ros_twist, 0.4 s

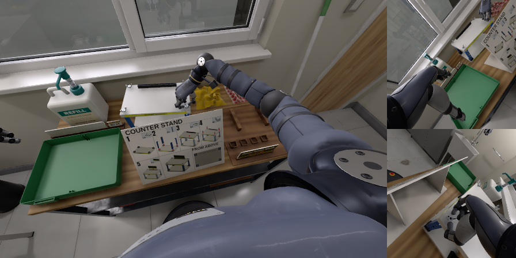R 581 -154 198, 0 -1 -100, -11 99 -1, 10, tips 17 29 106, 18 64 107, 7 44 70, -10 41 61, -22 40 55. L 421 410 383, 0 0 -100, -86 50 0, 96, tips 15 12 123, 21 -104 125, 4 -106 125, -13 -107 121, -28 -104 102. Base. Head -20 57. Camera 116 -24 737, 51 -19 -84, -34 -94 0

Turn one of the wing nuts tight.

right_twist: {linear: {x: 0.000, y: -0.001, z: 0.057}, angular: {x: 0.00, y: 0.00, z: 0.00}}
right_gripper: {position: 0.010}
right_thumb: {thumb_x: 0.000, thumb_y: 0.000, thumb_z: 0.000}
right_index: {index_x: 0.000, index_y: 0.000, index_z: 0.000}
right_middle: {middle_x: 0.001, middle_y: 0.000, middle_z: 0.003}
right_ring: {ring_x: 0.000, ring_y: 0.003, ring_z: 0.007}
right_little: {little_x: -0.001, little_y: 0.000, little_z: 0.003}
left_twist: {linear: {x: 0.000, y: 0.000, z: 0.000}, angular: {x: 0.00, y: 0.00, z: 0.00}}
left_gripper: {position: 0.095}
left_thumb: {thumb_x: 0.000, thumb_y: 0.000, thumb_z: 0.000}
left_index: {index_x: 0.000, index_y: 0.000, index_z: 0.000}
left_middle: {middle_x: 0.000, middle_y: 0.000, middle_z: 0.000}
left_ring: {ring_x: 0.000, ring_y: 0.000, ring_z: 0.000}
left_little: {little_x: 0.000, little_y: 0.000, little_z: 0.000}
cmd_vel: {linear: {x: 0.000, y: 0.000}, angular: {z: 0.000}}
head: {pan: 0.00, tilt: 0.00}
